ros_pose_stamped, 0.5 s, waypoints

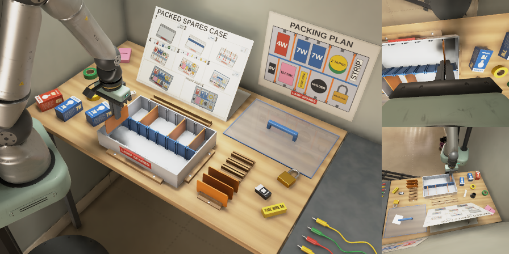R 354 55 117, 0 0 -100, -36 93 0, 2. Base. Camera -4 -884 1016, 41 59 -70, 83 -56 1
pose: {position: {x: 0.3544, y: 0.0552, z: 0.1171}, orientation: {x: 0.183, y: -0.983, z: 0.001, w: 0.001}}
gripper: {position: 0.0019}
base: {forward: 0.0000, left: 0.0000, turn_left: 0.000}

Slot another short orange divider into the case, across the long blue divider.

pose: {position: {x: 0.3549, y: 0.0544, z: 0.0882}, orientation: {x: 0.184, y: -0.983, z: 0.001, w: 0.001}}
gripper: {position: 0.0000}
